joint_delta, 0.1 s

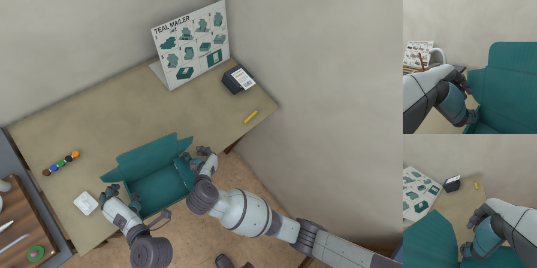R joints 22 11 -32 106 -34 -98 145, 652 -158 82, 76 0 -65, -17 -97 -20, 43, tips 24 27 154, 30 90 155, 6 90 155. L joints 29 39 -43 118 -8 -69 100, 665 140 145, 48 -34 -81, -79 -57 -23, 40, tips 21 -28 153, 29 -91 153, 6 -87 155. Torso joints 553. Base. Camera 486 118 950, 22 -37 -90, -62 -77 16

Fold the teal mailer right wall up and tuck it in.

R519501459450436480494501t497500500i500500500m500500500 L531558488515567500417498t500500500i501504501m500500500 T499 B500500500
